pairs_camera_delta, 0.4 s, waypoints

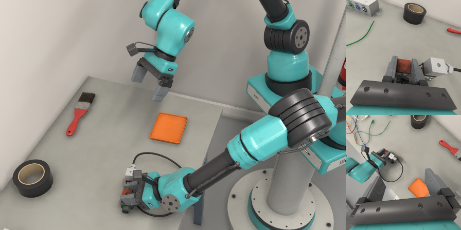R -73 -80 1160, -45 82 34, -59 -57 58, 94. L -133 235 1200, -88 22 42, 14 -72 68, 30. Camera 1086, -2 -69 -72

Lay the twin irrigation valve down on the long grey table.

R: position x=+0 y=+0 z=+0 | L: position x=-30 y=+2 z=+5 rotation rx=+0.1 ry=-0.1 rz=+0.0 grip=-30
